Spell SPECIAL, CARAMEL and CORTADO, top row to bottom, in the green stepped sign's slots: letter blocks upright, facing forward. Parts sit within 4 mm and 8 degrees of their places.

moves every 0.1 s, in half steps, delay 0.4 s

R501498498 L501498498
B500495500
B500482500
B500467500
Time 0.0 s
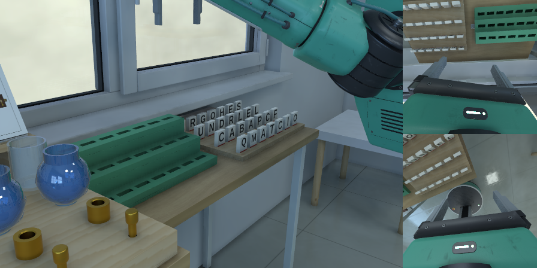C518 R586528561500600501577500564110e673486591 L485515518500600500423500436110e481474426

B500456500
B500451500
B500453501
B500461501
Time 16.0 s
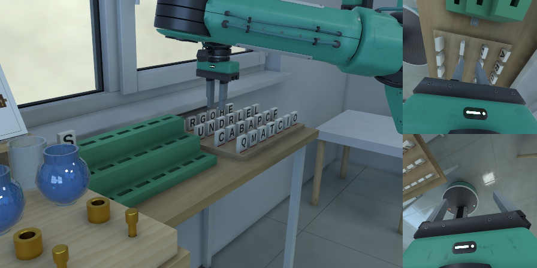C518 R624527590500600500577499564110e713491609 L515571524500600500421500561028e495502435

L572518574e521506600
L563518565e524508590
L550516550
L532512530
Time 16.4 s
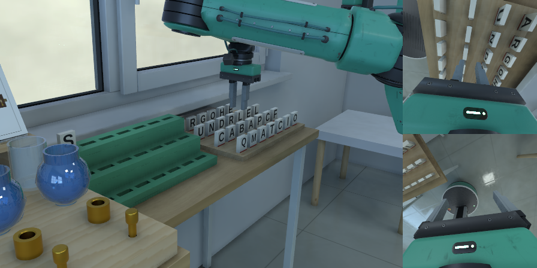C518 R624527590500600500577500564110e713491609 L532576542500600500420500560028e497501458

L516508515
hold
L501500498
hold
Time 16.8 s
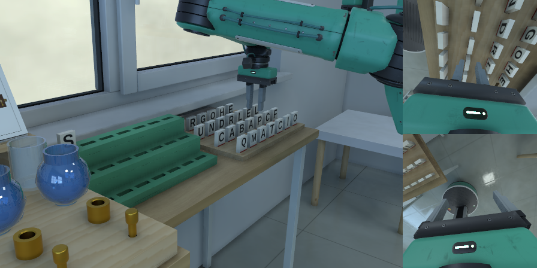C518 R624528591500600500577500564110e713491609 L544580553500600500420500560028e502503473

hold
hold
hold
L497498498
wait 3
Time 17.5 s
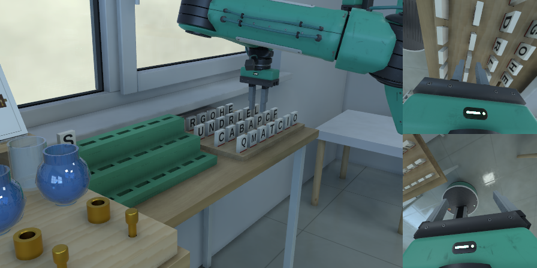C518 R624528590500600500577500564110e713491609 L544580554500600500420500560028e502503474

L504524498
L505548497500500500493
L502544497
L501526498
L501510498
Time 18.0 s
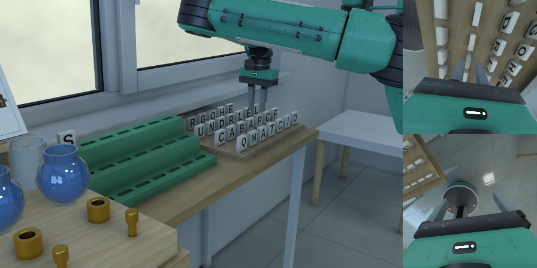C518 R624528590500600500577500564110e713491609 L544581554500600501420500560028e502505474

hold
L500498497
L500498497500500500479
hold
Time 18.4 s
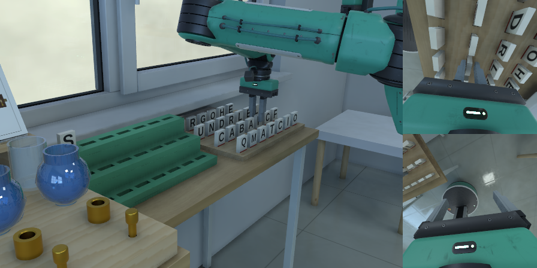C518 R624528590500600500577500564110e713491609 L545589554500600500420500560021e502509476

hold
hold
L500492500
L500478500e503482502
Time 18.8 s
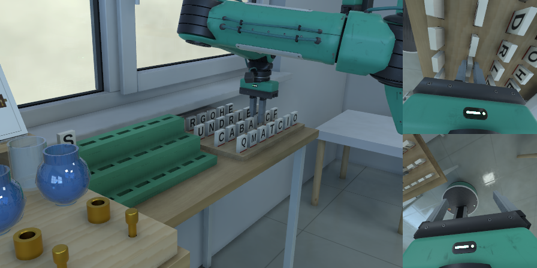C518 R624528590500600500577500564110e713491609 L544589554500600500420500560011e502509475

L498452499e502470497
L498426496
L488414486
L470414474
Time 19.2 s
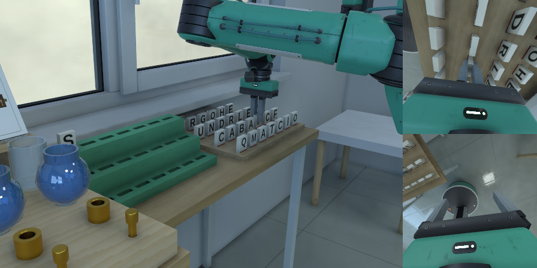C518 R624528590500600500577500564110e713491609 L545588554501600500420501560011e502507475

L451432459
L435456444e483484425
L422476434e483492418
L418488433e484504416
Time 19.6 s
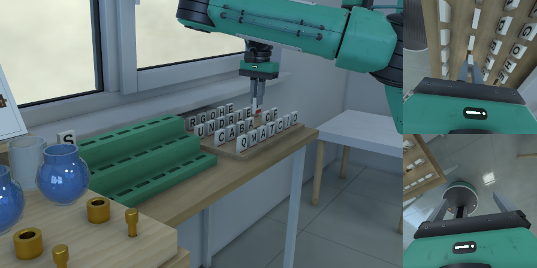C518 R624528590500600500577500564110e713491609 L541570551500600500420500560011e501499469

L418494433e487512419
L418494433e492512420
L419492431e495514422
L423494429e499512423
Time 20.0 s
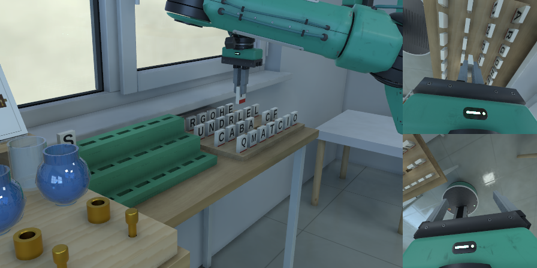C518 R624527590500600500577500564110e713491609 L524564539501600500420500560011e496497451

L423494427e503514426
L426494426e506514428
L427494425e509512431
L428496423
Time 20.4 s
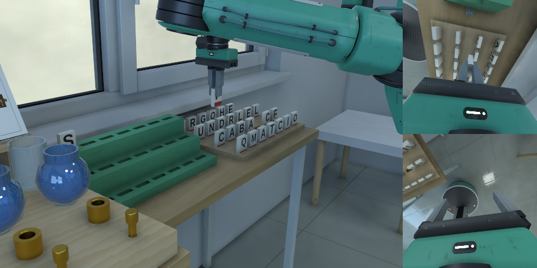C518 R624527590500600500577500564110e713491609 L506563524501600500420500560011e495500432

L431496423
L432496421
L435496418
L436496417
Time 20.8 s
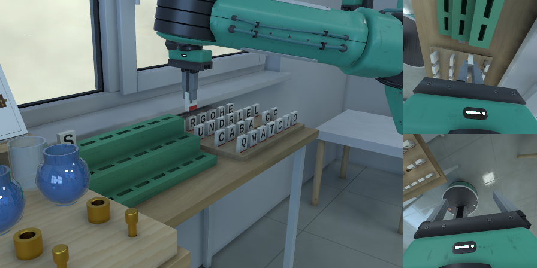C518 R624528590500600500577500564110e713491609 L489562508501600501420500560011e497504415

L437496418e518512451
L436496417e520510452
L437496418e517510462
L439498416e516510467
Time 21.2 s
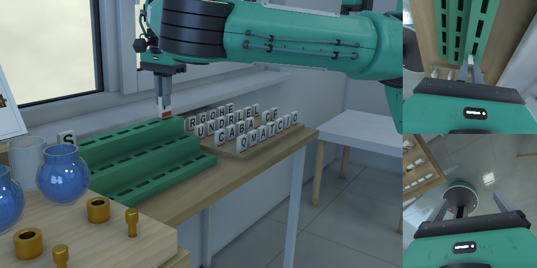C518 R624527590500600500577500564110e713491609 L474562490501600500420500560011e500508401

L439496416
L439496416
L442498421
L449500432
